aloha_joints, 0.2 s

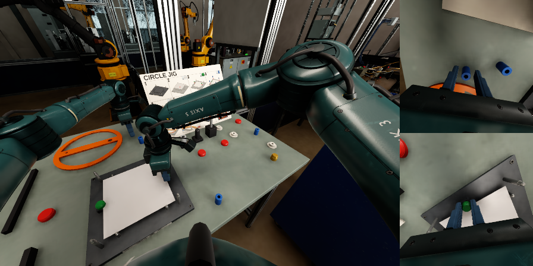R joints 111 -8 -112 86 -66 68 -15, 379 110 888, 0 0 -100, -98 -18 0, 20. L joints 86 30 -82 41 83 -91 -49, 626 331 877, -1 0 -100, -86 -50 0, 37. Torso joints 324. Base. Head 0 38. Camera 116 0 1264, 79 0 -61, 0 -100 0
[1.499, 0.521, -1.435, 0.711, 1.455, -1.595, -0.861, 0.33, 1.940, -0.136, -1.963, 1.508, -1.147, 1.179, -0.264, 0.19, 0.324, 0.000, 0.000, 0.000, 0.002, 0.662]

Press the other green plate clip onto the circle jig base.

[1.497, 0.530, -1.433, 0.728, 1.453, -1.589, -0.852, 0.01, 1.940, -0.136, -1.963, 1.507, -1.146, 1.180, -0.265, 0.33, 0.324, 0.000, 0.000, 0.000, 0.002, 0.662]
